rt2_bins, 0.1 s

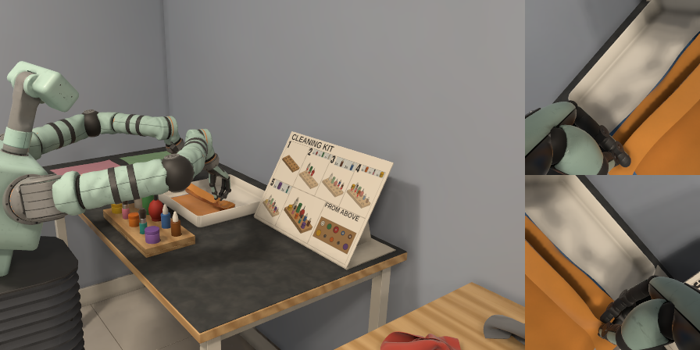R 658 -108 872, -19 -1 -98, 98 1 -19, 0, tips 14 41 103, 18 53 105, 4 52 104. L 655 93 872, -18 0 -98, -98 -1 18, 0, tips 10 -43 100, 17 -32 101, 3 -49 103. Base. Camera -99 -1463 1461, 54 78 -32, 82 -57 0

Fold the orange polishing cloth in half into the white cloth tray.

0 123 128 123 127 132 128 255 128 128 128 128 128 128 128 128 128 124 128 123 128 131 128 255 128 128 128 128 128 128 128 128 128 128 128 128
